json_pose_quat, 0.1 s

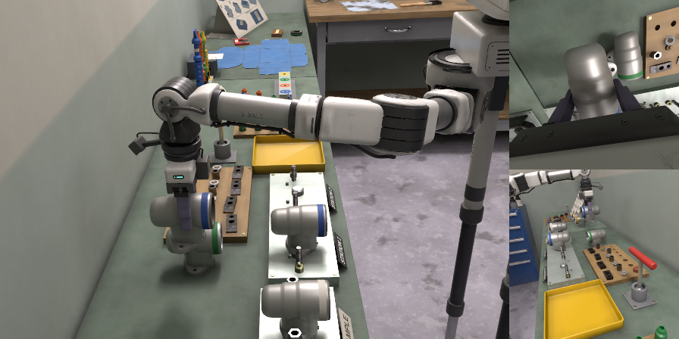R 784 247 187, 1 0 -100, 1 -100 0, 64. Base. Camera 600 1145 746, 6 -88 -46, -100 -4 -5
{"arm": {"position": [0.784, 0.247, 0.187], "rotation": [0.002, 1.000, 0.003, 0.005], "gripper": 0.064}, "base": [0.000, 0.000, 0.000]}

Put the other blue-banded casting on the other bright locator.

{"arm": {"position": [0.750, 0.195, 0.212], "rotation": [0.003, 1.000, 0.003, 0.005], "gripper": 0.054}}
